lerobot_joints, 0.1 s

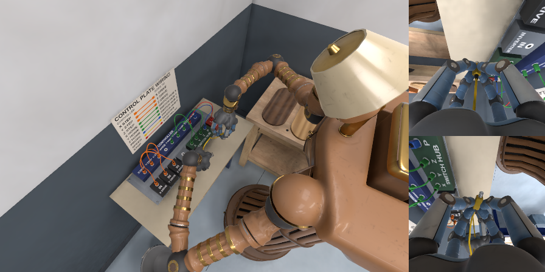R joints 52 79 -87 137 85 -84 -46, 477 -84 232, 2 28 -96, -64 74 21, 12, tips 0 -18 176, 15 7 174, 2 13 174, -15 -5 175. L joints 60 62 -96 131 72 -75 -61, 510 58 139, 5 -49 -87, 65 68 -34, 9, tips 0 14 177, 15 0 178, 2 -15 177, -14 0 177. Torso joints 393. Base. Camera 230 510 1221, 28 -46 -84, -86 -50 -1
{"right_j1.pos": 52.4, "right_j2.pos": 78.7, "right_j3.pos": -86.9, "right_j4.pos": 136.8, "right_j5.pos": 85.0, "right_j6.pos": -83.8, "right_j7.pos": -46.4, "right_grip.pos": 6, "right_thumb_x.pos": 0.0, "right_thumb_y.pos": -18.0, "right_thumb_z.pos": 175.7, "right_index_x.pos": 14.9, "right_index_y.pos": 6.9, "right_index_z.pos": 174.4, "right_middle_x.pos": 2.3, "right_middle_y.pos": 13.4, "right_middle_z.pos": 174.4, "right_ring_x.pos": -15.4, "right_ring_y.pos": -5.3, "right_ring_z.pos": 174.6, "left_j1.pos": 60.0, "left_j2.pos": 62.2, "left_j3.pos": -96.2, "left_j4.pos": 130.8, "left_j5.pos": 71.9, "left_j6.pos": -75.0, "left_j7.pos": -60.6, "left_grip.pos": 5, "left_thumb_x.pos": 0.0, "left_thumb_y.pos": 14.2, "left_thumb_z.pos": 177.5, "left_index_x.pos": 14.9, "left_index_y.pos": 0.4, "left_index_z.pos": 178.1, "left_middle_x.pos": 1.9, "left_middle_y.pos": -14.9, "left_middle_z.pos": 176.9, "left_ring_x.pos": -14.0, "left_ring_y.pos": -0.4, "left_ring_z.pos": 177.4, "t1.pos": 393.1, "forward.pos": 0.0, "left.pos": 0.0, "turn_left.pos": 0.0}

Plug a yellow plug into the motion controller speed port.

{"right_j1.pos": 57.6, "right_j2.pos": 71.9, "right_j3.pos": -93.6, "right_j4.pos": 135.7, "right_j5.pos": 77.8, "right_j6.pos": -78.6, "right_j7.pos": -52.8, "right_grip.pos": 0, "right_thumb_x.pos": 0.0, "right_thumb_y.pos": 6.8, "right_thumb_z.pos": 158.8, "right_index_x.pos": -19.9, "right_index_y.pos": -0.2, "right_index_z.pos": 147.5, "right_middle_x.pos": -0.5, "right_middle_y.pos": -20.3, "right_middle_z.pos": 147.6, "right_ring_x.pos": 19.4, "right_ring_y.pos": 0.0, "right_ring_z.pos": 147.8, "left_j1.pos": 57.4, "left_j2.pos": 64.5, "left_j3.pos": -91.1, "left_j4.pos": 131.3, "left_j5.pos": 77.6, "left_j6.pos": -76.9, "left_j7.pos": -61.2, "left_grip.pos": 0, "left_thumb_x.pos": 1.0, "left_thumb_y.pos": -13.8, "left_thumb_z.pos": 156.5, "left_index_x.pos": -28.1, "left_index_y.pos": -0.6, "left_index_z.pos": 142.1, "left_middle_x.pos": -2.1, "left_middle_y.pos": 24.1, "left_middle_z.pos": 146.9, "left_ring_x.pos": 26.0, "left_ring_y.pos": 1.6, "left_ring_z.pos": 145.4, "t1.pos": 393.5, "forward.pos": 0.1, "left.pos": 0.1, "turn_left.pos": 0.0}
